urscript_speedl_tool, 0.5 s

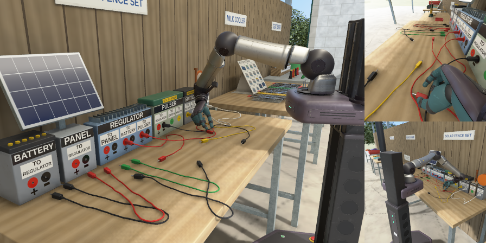R 124 390 1284, 44 81 -38, -65 0 -76, 14, tips 15 26 124, 15 67 125, 6 44 74, -10 40 66, -21 39 60. Base. Camera 425, 0 27 96, 100 0 0

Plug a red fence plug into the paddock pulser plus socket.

speedl(in_tool([-0.010, -0.003, 0.016, 0.00, -0.01, 0.01]), a=5)
rq_move(222)
set_thumb([-0.001, 0.004, 0.000])
set_index([0.000, -0.004, 0.000])
set_middle([0.000, 0.000, 0.000])
set_ring([0.000, 0.000, 0.000])
set_little([0.000, 0.000, 0.000])
set_base([0.000, 0.000, 0.000])
